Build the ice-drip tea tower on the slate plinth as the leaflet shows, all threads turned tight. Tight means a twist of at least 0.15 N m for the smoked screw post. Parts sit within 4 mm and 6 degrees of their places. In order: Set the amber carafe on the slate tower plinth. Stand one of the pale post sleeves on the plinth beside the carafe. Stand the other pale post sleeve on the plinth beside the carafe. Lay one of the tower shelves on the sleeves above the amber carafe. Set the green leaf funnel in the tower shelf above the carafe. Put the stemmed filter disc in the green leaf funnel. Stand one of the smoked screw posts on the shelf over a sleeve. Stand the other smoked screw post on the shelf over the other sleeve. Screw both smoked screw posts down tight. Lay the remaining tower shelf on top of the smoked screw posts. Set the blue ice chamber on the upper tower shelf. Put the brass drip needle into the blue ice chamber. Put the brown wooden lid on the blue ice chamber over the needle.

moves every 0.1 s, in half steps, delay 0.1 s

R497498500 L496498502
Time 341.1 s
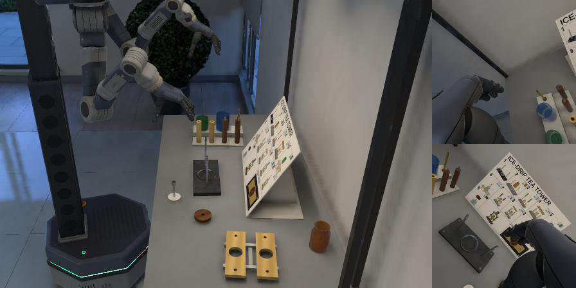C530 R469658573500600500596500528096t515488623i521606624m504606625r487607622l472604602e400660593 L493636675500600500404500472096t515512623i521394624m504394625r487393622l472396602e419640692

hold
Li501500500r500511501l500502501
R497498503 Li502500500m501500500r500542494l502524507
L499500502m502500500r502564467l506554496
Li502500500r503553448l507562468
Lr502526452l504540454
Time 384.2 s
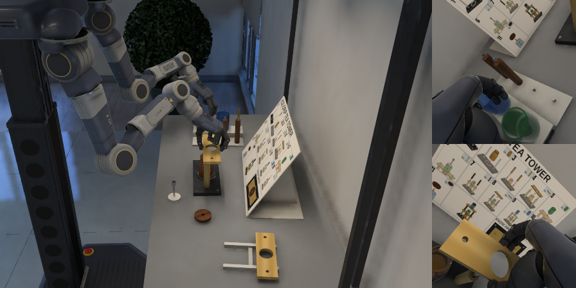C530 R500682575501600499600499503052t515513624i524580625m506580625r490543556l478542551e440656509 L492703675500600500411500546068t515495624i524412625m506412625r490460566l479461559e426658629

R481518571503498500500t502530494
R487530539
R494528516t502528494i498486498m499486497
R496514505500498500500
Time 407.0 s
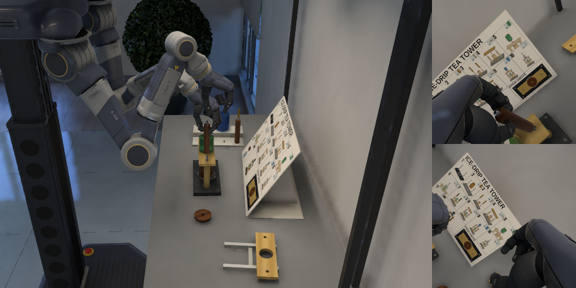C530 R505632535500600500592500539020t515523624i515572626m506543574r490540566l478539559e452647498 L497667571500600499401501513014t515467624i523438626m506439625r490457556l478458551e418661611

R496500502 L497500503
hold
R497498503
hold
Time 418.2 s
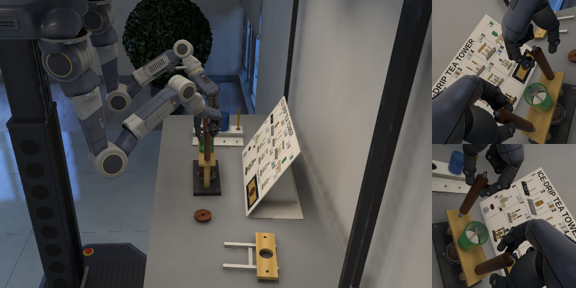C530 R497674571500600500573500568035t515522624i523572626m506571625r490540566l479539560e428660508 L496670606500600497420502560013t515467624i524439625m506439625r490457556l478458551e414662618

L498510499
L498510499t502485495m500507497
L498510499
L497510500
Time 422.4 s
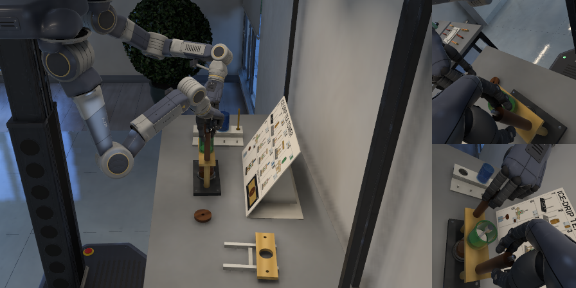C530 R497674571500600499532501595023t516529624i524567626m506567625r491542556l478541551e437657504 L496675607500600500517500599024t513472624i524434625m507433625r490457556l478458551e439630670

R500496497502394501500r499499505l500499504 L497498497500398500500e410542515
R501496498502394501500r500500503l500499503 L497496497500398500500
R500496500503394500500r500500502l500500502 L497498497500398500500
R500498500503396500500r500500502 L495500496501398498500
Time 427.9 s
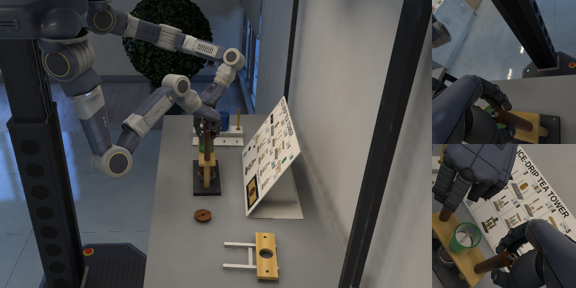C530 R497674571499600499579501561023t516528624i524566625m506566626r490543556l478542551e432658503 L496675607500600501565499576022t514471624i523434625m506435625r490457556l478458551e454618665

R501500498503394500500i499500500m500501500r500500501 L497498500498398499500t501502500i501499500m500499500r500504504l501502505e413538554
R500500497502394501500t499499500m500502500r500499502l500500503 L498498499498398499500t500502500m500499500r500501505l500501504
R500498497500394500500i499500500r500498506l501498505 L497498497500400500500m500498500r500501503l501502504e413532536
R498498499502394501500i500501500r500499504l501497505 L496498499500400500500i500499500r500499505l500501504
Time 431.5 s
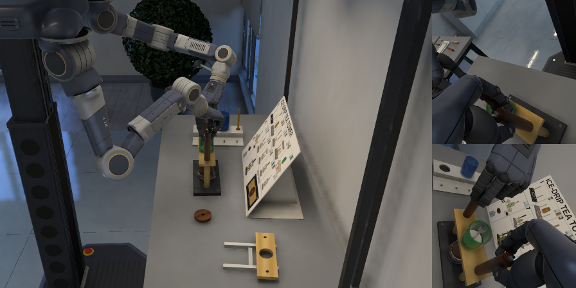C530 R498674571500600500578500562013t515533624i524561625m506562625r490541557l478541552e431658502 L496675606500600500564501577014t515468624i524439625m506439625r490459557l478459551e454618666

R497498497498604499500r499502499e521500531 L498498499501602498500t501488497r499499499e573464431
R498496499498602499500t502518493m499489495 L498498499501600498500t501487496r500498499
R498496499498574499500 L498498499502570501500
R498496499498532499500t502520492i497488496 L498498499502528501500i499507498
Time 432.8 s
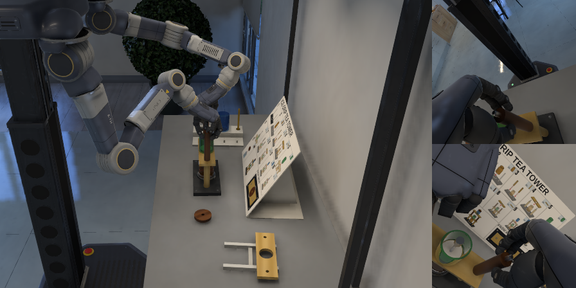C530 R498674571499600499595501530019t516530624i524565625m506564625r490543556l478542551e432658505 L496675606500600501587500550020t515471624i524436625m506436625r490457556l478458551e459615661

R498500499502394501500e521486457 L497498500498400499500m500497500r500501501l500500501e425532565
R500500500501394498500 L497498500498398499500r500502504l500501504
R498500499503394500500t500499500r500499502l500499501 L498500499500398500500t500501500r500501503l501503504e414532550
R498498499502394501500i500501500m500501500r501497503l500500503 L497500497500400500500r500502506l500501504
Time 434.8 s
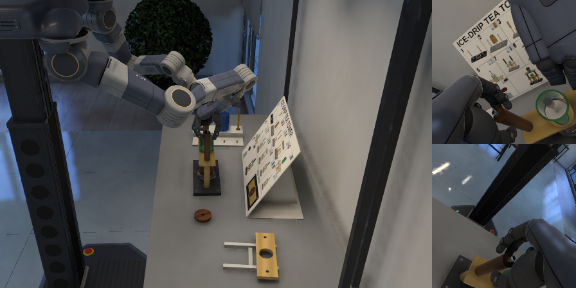C530 R498674571500600500400500503020t515530625i524564625m506565626r490540566l478539560e475623518 L496675606500600500400500490020t515471624i524436626m506436626r490459566l479460559e420648660

R497500497501506498500t500502500i499499500m500498500e504496493 L497500500500506500500t500496500i499504500m500501500
R497500497501506498500t501509497i499495499m500495498r500500499l501500499 L496500499500506500500t500496500
R498500499500514500500t502518494i498492497m500492496r500500497l501500497 L496500499500512500500t500496499i499504499m500504499e502490515
R497498497500542500500t502515495 L497498500500540500500t501486495i499509497m500510496r500500497l500500499
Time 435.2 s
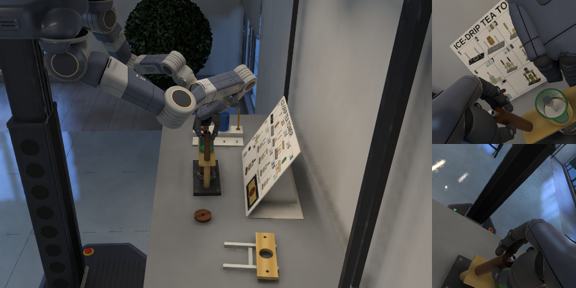C530 R498675571501600500400501508015t515532624i523562625m506563626r490540566l479539559e475623516 L496675606500600499400500495017t515469624i524438626m506436626r490459566l479460559e419647662

R497496497500572500500t502516495m500492497r500500497 L497498500500570500500t503477491i498514495m499514494l500500497
R497496497501590498500i499493498r500500497l501500498 L497498500500588500500t502479492i498513495
R497496497501598498500t502519493i499491497m500490496l501500498e450554430 L496498499500598500500r500500497
R497498497500598500500t502516494i499492497m499491496r500500497l500500498 L497498500500596500500t500480493r500500497l501499498
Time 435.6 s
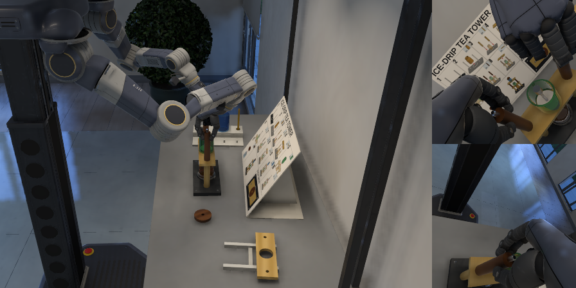C530 R498675571501600500420501560014t515533624i523562625m506563625r490540562l479540556e467634502 L496676606499600501412499548013t516467624i524439625m505439625r490459563l479460556e420633676

R497498497500594500500t502517494i499491497r500500497l500500498 L497498500498590499500t500481493l501499498
R497496497501592498500m499490496l500500498 L499496502497588500500t500482494i498512496m501511496r500500497l501499498
R496496499501592498500t502516494m500491496r500501497l500501498 L500496500499592502500t500482494i498511496m501510496l500500498
R496498499500596500500t502519493i498490497m500489496l500501498 L500498500500596500500t499483494r500500497l500500498
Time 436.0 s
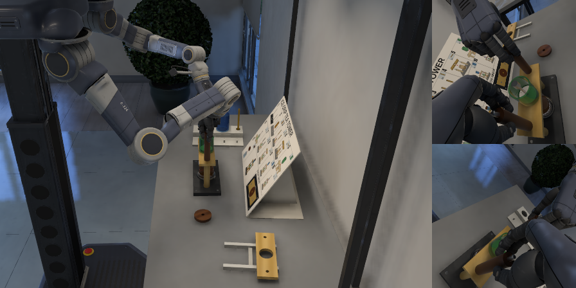C530 R498675571500600500480500598013t515534624i524562625m506563625r490540559l479540553e451646495 L496676607499600501462499593013t516467624i525439625m506439625r490459560l479459554e431622680

R496498499500600500500t503521492i498489496m500488495 L498498499498598499500t499484495i497510497m500510496l500500498
R496496499500604500500r499501499l500501499 L498498499497600500500t499485495m500509496r500499498
R498496499500604500500r499502499l500501499 L498498499500602500500t499486495i498509497l500499499e591468447
R498496499498604499500t503520492 L500498497500602500500r499499499l500499499
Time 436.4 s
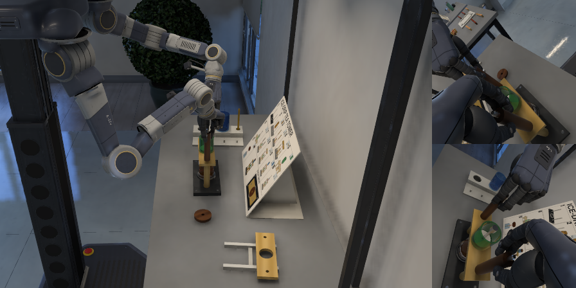C530 R498675571499600500554500584013t515534624i524561625m506563625r490541557l478541552e434656499 L496676607500600500536500593014t516468624i524440626m506439625r490459558l479459552e449618671

R497496497498604499500e484512534 L500498497500600500500t498492498i499506498m500506498r499499499
R498496499498604499500t502519493i498490497m499490496r500501499 L500496497500600500500
R498496499498604499500 L498498496501602498500t499489497i498506498r500499499e563466428
R498494499500582497500 L498498496501578498500t499487496i498507498m499508497r500499499
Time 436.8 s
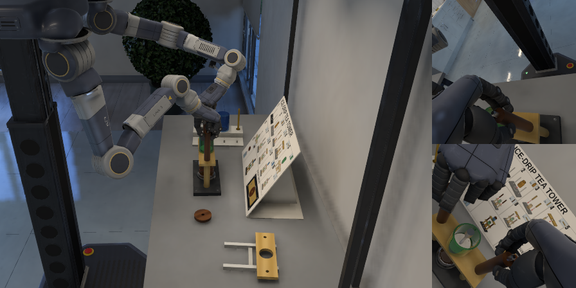C530 R497675571499600500598501522013t516534624i524562625m506563625r490542556l478542551e435658507 L496676606500600499591501542014t515468624i524440625m506439626r490458557l478458551e464611656

R500494497500540497500t501518494r500501500 L498496499501536498500t499486496
Rt501514495i498492497m500492496 Lt499487496i499508497
Rt501516494i498492497 L497498497t499488496m500507497
Lt498493498i499506498m501505498
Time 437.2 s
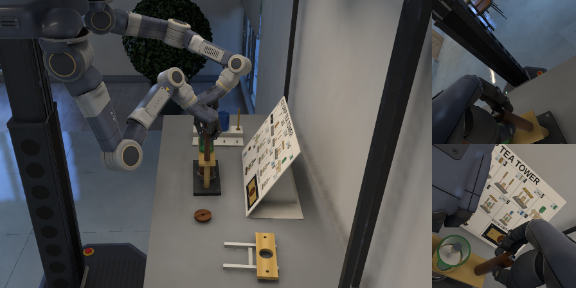C530 R497675571500600500600500494013t516533624i524561625m506562625r490543556l478542551e437657509 L497676606500600500599500517014t515468624i524439626m505439626r490457556l478458551e466610653

L497498497500500500500
Rt501513496i498493498m500494498 Lt499495498i499504499m500504498
R498494496t500504499i499498499m500498499 L498496499t500498500i500501500m499501500
R498494496500492500500t500499500i500501500m500501500 L498496499500494500500t501500500i500499500m499499500
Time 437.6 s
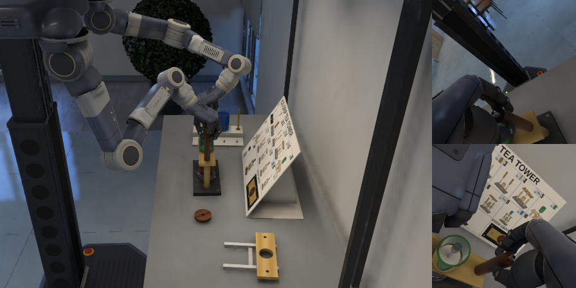C530 R497675571500600500600500494014t516533624i524562625m506562625r490543556l478542551e437657509 L496676606500600500599500517015t515469624i524439626m506439626r490457556l478458551e466610653

R498496496500456500500t500498500i500502500m500502500 L498496499501458498500t500502500i500498500m500498500
R498498496499416502500t500497500i500503500m500503500 L496498499501418498500t500503500i500497500m500497500e464520551
R497500497499398502500t500497500i500504500m500504500 L497500500500402500500t500504500i500496500m500496500
R497500497502394501500t500497500e500494457 L497500500500400500500t500504500i500495500m500496500r500500503l500500503e433530564
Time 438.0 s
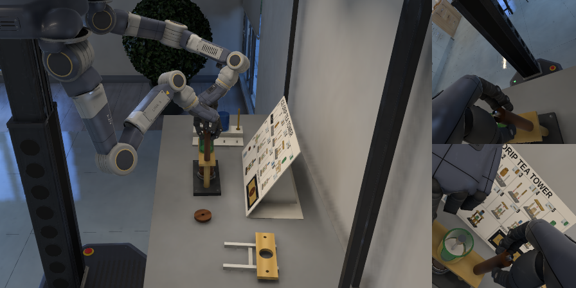C530 R498674571499600499594501535020t516530624i524565625m506565625r490543556l478542551e432658504 L496675606500600501583499555020t515471624i525436626m506436626r490457556l478458551e458614663

R498500499503394500500 L497500500500400500500t500502500i499496499r500501504l500501503
R498500499503394500500t500498500r500498503l500499503 L496500502500400500500t500501500m501499499r500502507l501502506e416530560
R498500499502394501500r500497504 L497498500498398499500i499500500r500501504
R500498497502394501500t499499500r500498507l501498506 L496498499498398499500r500499503l500500503e415522543
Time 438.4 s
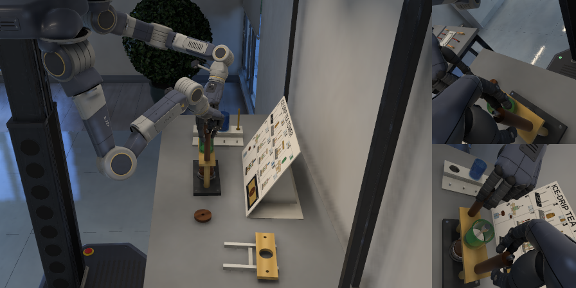C530 R498675571500600499540501592025t516527624i524567625m506567625r490542557l478541552e442652495 L496676607500600501521499598027t515474624i524432625m506433626r490459561l479460556e440621676

R498498499502396501500t499499500r500500504 L496498499500402500500r500500502l500500502
R500498500502398501500r500500503l500500503 L494498498500404500500r500500502l500500502e432524517
R500498500503402503500r500500502l500500502 L494500498500406500500l501501502e436546497
R500498500503404503500r500500502l500500502 L497500497498408499500r500501501
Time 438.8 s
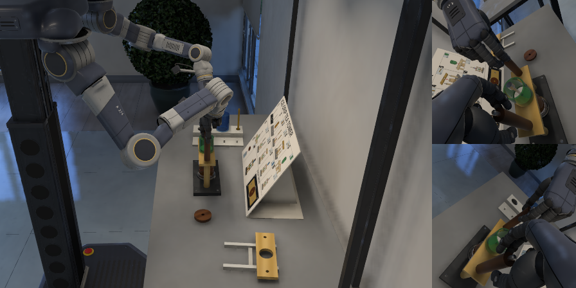C530 R498675570501600499464501593026t515527624i524567625m506567625r490541563l478540557e460639496 L496676606499600501449499586026t515474624i524433626m507433625r490459564l479460559e424627680

R498498499502402501500r500500502l501499502 L497498497500406500500r500501501
R500498500500400500500r500500502 L497498497500402500500
R500498500500398500500 L500498497501398498500r500500501
R498498499500398500500 L498500499503398500500
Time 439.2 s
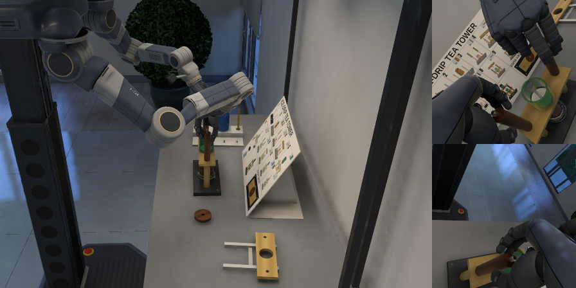C530 R498675571500600500410500543026t515526624i524567625m506567625r490541565l479539559e473626510 L496675606500600499405500531026t515474624i524433626m507433625r490460565l479461559e418642669

R498498499500428500500 L497500500502428501500
R498498499500470500500 L496502499502470501500
hold
hold
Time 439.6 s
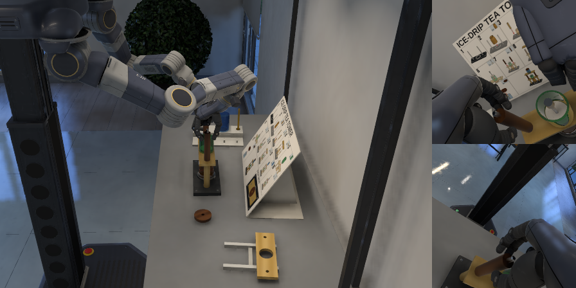C530 R498674571500600500400500502026t515526624i524567625m506567625r490541566l479539559e476622518 L496675606500600499401500489026t515474624i524433626m507433625r490459566l479461559e419649660

R497500500500502500500t500501500i500499500m500499500 L497500500502502501500t500498500i500502500m500501500
R497500500500504500500t500505500i500495500m500495500 L497500500502504501500t500495500i500506500m500505500
R498500499500506500500 L498500499500506500500
R498500499500506500500i500495500m500495500 L498502499500506500500t500495500i500506500m500505500
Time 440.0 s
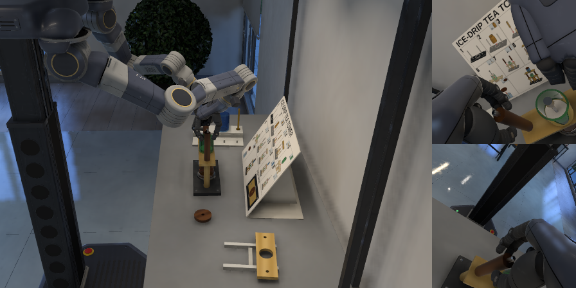C530 R498674571500600500400500503021t515529624i524565625m506565625r490541566l479539559e476622518 L496675606500600500400500491021t515471624i524436626m507435625r490459566l479461559e419648660

R498500499501508498500t500504500i500496500m501500500 L497502500500506500500t500496500i500502500m500504500
R497500497501514498500t500504499i499498499m500497499e503500487 L496500499500512500500t501493498i499505498m500503498r500500499
R497498497500540500500t501512496i498495498m500494497r500500498l500500498 L497498497500540500500t502482494i498510496m499508496r500500497l500500498
R497498497500572500500t502519493i498492497m499489496r500500497 L498498499500570500500t502477491i498514495m499511495e497450564
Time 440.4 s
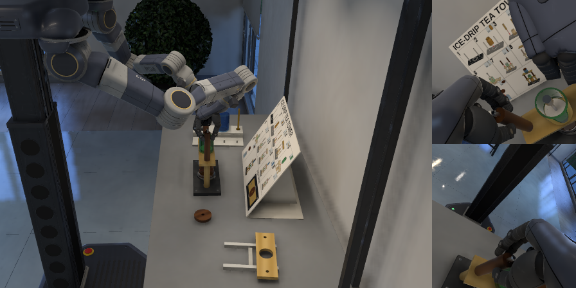C530 R498675571500600500401500514016t514531624i524561625m506563625r490541566l479539559e475624513 L496676606500600500400500501015t515468624i524438626m507437625r490459566l479461559e418646664

R497498497500592500500l501500497 L497498500500588500500t502479492i498512496m499510496r500500497l501500497
R497498497501598498500t503519493i499491497m499489496r500500497l501501497 L496498499500596500500t502478491i498514495m500511495r500500497
R497498497501598498500t503520493i499490497m500489495r500500497 L497498500500596500500m500511496l501499497
R497498497500594500500l500500498e436552449 L497498500498590499500t501480492r500500497
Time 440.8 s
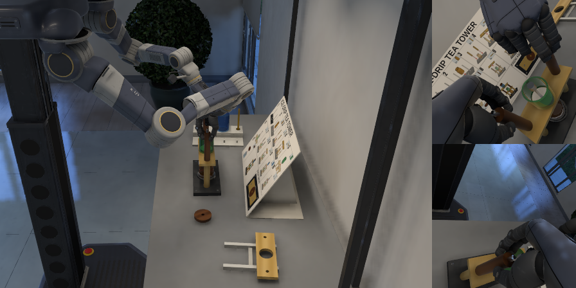C530 R498675571501600500433501574013t515533624i524561625m506562625r490541562l479539556e464637499 L496676606499600501422499563013t516466624i524439625m506438625r490460562l480461556e423629679

R497498497500592500500t503521491i498489496m500488494r500500497l500500498 L498498499497588500500e549460508
R497498497500592500500t503523491m499487494l500500498 L498496499499590502500t501481493i498513496m499510496r500499497l500500498
R497498497500596500500t503521491m499488494r500501497l500501498 L498496499500596500500t501482494i498512496l500500498
R497498497498600499500t502520492m499488495l500501498 L498498499500600500500t501483494i498511496r500499497l500500498
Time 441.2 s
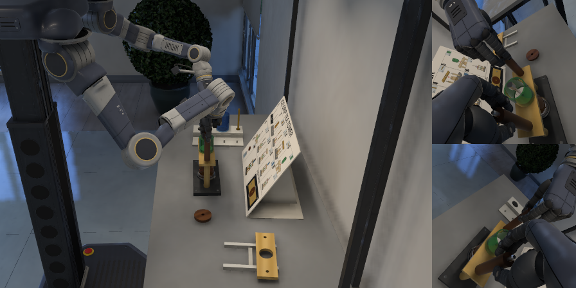C530 R498675571500600500497500600013t515534623i524561625m506563625r490541559l479540553e448648493 L496676607500600500479499598013t515467624i524439625m506438625r490459559l479460554e435622678

R497496497498604499500 L498498499500600500500t501484494m500508496l500499498e589474456
R497496497501604498500r500501498 L500498497500600500500t501485495i498510497r499499498
R497496497501604498500l500501499 L500496497500602500500i498509497m501507497e588466439
R498496499498604499500 L500496497500602500500t501483495i498510497m500508497r499499499l500499499
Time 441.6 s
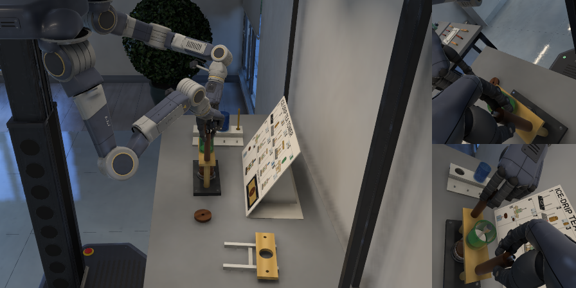C530 R497675571500600500569500573013t515534623i524561625m506563625r490542557l478541552e433657500 L496676607500600500553500585013t515467624i524439625m506439625r490458556l479459551e453616667

R500496497497604500500 L500498497500600500500e574464427
R498496496498604499500t502519493i498490497r499501500 L500498497501600498500
R498496496500582497500 L498496496501578498500
R498494496498540499500 L497496497501538498500t500486495i498510497m500507497r500499500
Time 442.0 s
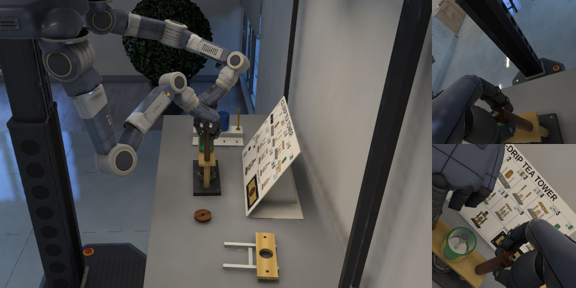C530 R497675571500600500600500505013t516534623i524561625m506563625r490542556l478542551e436657508 L497676606500600500597500526013t515467624i524439626m506438625r490458556l478458551e466610654

Rt501518493i498490496m499489495 Lt500487496i498509497
Lt500489496m500506497
R498496496500500500500m500490496 Li498508497
Lt499490497m501505498
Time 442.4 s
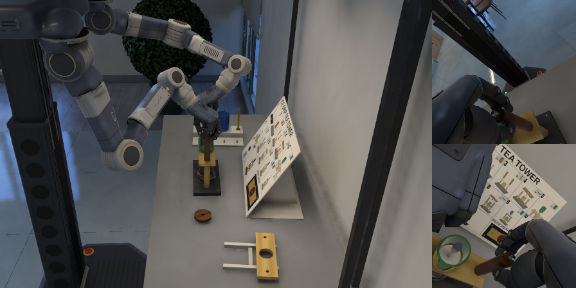C530 R497675571500600500600500494013t516533623i524561625m506562625r490543556l478542551e437657509 L497676606500600500599500517014t515468624i524439626m506439625r490457556l478458551e466610653

L497498497500500500500t500488496
Rt501519493m499489495 Lt500485495i499509497m500507497
Lt500484495i499510497
hold
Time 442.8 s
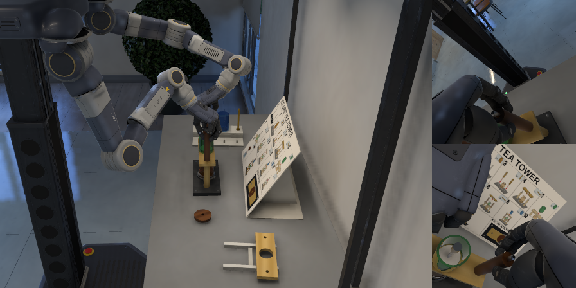C530 R497675571500600500600500494013t516533624i524561625m506562625r490543556l478542551e437657509 L497676606500600500599500517014t515467624i524439625m506439625r490457556l478458551e466610653

L497496497
L498494496
hold
Lt500486495i498509497
Rt500520492
Lt500487496i498508497m500506497
Rt500515495i499492498m500492497 Lt500490497i498506498m500505498
R498494496t500505499i500497499m500497499 L497494497t500497499i499502499m500502499
R500494494500492500500t500499500i500501500m500501500 L497492497500492500500t500501500i500499500m500499500
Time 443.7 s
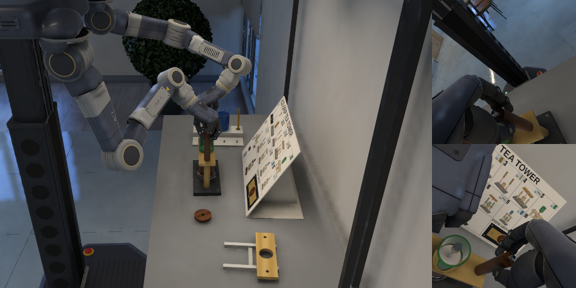C530 R497675571500600500600500494014t516533624i524561625m505562625r490543556l478542551e438657509 L497676606500600500599500517015t515468624i524439626m506438625r490457556l478458551e466610653

R500496494500454500500t500498500i500502500m500502500e484504473 L497494497500458500500t500502500i501498500m500498500e483506525
R497498495499414502500t500497500i499504500m500504500 L496498499501420498500t500503500i500497500m500497500
R497500497500398500500i500503500m500504500 L497500500500402500500t500504500i500496500m500496500e443528565
R497500500502394501500t500498500i499502500 L496500502500398500500t500504500i499495500r500502504l500502504
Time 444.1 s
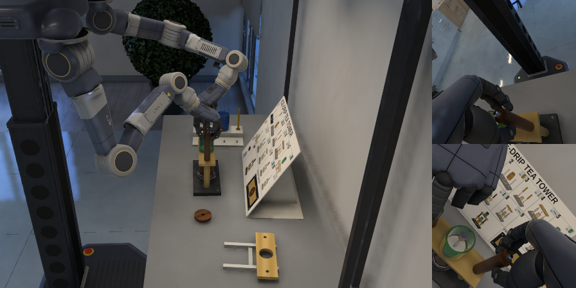C530 R498675571500600499590501544021t516530624i524566625m505565625r490543556l478542551e433658502 L496675606500600500578500563021t515471624i524435626m506435625r490457556l478458551e459614663

R498500499502394501500 L496500502500398500500r500501503l500501503e423532563
R500500497503394500500 L497500500498400499500m500499500r500502507l501502506
R500500497503392500500t500499500 L497500500498400499500r500500504l500500503e414528550
R500498497503394500500t499498500r500498504l500499504 L497498500500400500500i500501500r500500504l500500503
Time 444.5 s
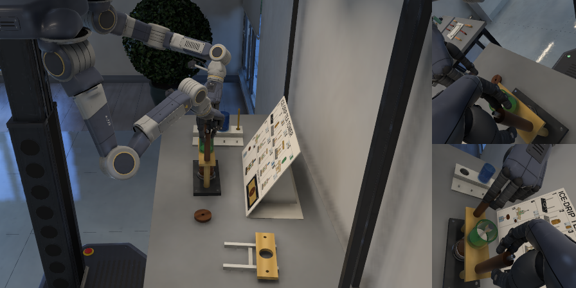C530 R498675570500600498531501595023t516529624i524567625m505567625r490543556l478542551e443652494 L496676606500600500512500599027t515474624i524432626m506433625r490459562l478460556e440620676

R500498500503396500500r500499504l500499503 L496498499500402500500r500500502l500500502
R500498500502398501500m501501500 L494498498500404500500r500500502
R501496498502402501500i500501500r500500502l501498503 L496498499500406500500r500500502e438542499
R501496498502404501500t500499500r500500502l501499503 L497500497500406500500r500500502l501500501
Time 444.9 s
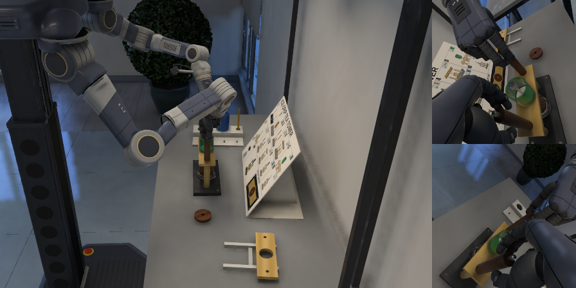C530 R498675570501600499456501590025t515527624i523567625m506567625r490542560l478540555e460639496 L496675606499600501442499582027t515474624i524433626m506433625r490459564l478460558e425627680

R500498500502402501500 L498500496500404500500r500501501
R499498502502400501500r500500502l500500502 L497498497500402500500r500501501
R498498499500398500500r500500502 L498498499501400498500l500501501
R498498499500398500500r500500502l500500502e542440579 L498500499503400500500
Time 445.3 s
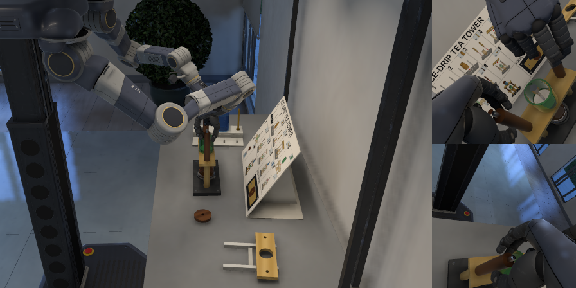C530 R498675571500600500406500534026t515526624i524568625m506568625r490541563l478539558e473626510 L496675606500600499402500521027t515474624i524433626m506433625r490460566l479461559e418642669

R498498499500428500500r500500502 L496500499503428500500
R500498500500470500500 L496502499503468500500
Rl501500501
Rr500499501 L497500500502500501500
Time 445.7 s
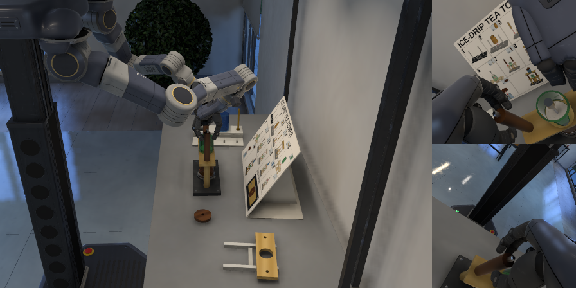C530 R498674571500600500400500501026t515526624i524568625m506568625r490541565l478539559e476621517 L496675606501600500401501488027t515474624i524433626m506433625r490460566l478461560e420648660

L497500500
Ri500499500m500499500r500499501 Lt500499500i500503500m500502500
R497500497500502500500t500504500i500495500m500496500 Lt500495500i500506500m500505500
R497500497500504500500 L497500497500504500500i500506500
R498500499500506500500i500495500m500495500 L497500497500506500500i500505500m500505500
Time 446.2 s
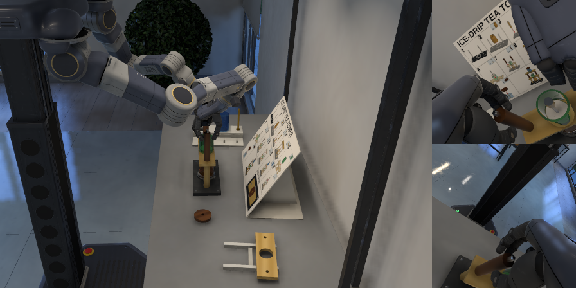C530 R498675571500600500400500503023t515528624i524565625m506565625r490540566l479539560e476621517 L496675606500600500401500489021t515472624i524436626m506436625r490460566l478461560e420648660

R498500499500506500500t500503500i500496500m500495500 L498500499500506500500t500496500i500501499m500501500
R497500497500506500500t500503500m500501500 L496500499500506500500t500499500i499503499m500501500
R497500497501508498500i500500499m500501500 L496500499500508500500t501488496i499509497m500506497r500500498l501499499
R498498499501532498500t500505499i499496499m500495499 L498500499500530500500t502479492i498515496m500512495r500500497l501500497
